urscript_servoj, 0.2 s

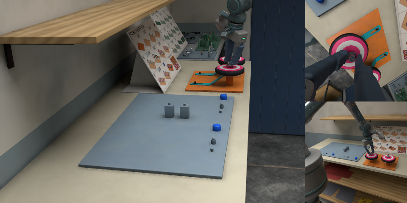R joints 62 47 103 -8 15 103, 308 -543 122, 9 -24 -97, 36 -90 25, 24. Torso joints 320. Base. Camera 818 1022 536, -10 -93 -34, -99 13 -5
servoj([1.0841, 0.8289, 1.7969, -0.1342, 0.2637, 1.7993])
rq_move(187)
set_torso([0.320])
set_base([0.000, 0.000, 0.0000])

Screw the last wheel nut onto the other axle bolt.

servoj([1.1148, 0.8282, 1.8031, 0.1975, 0.2557, 1.1532])
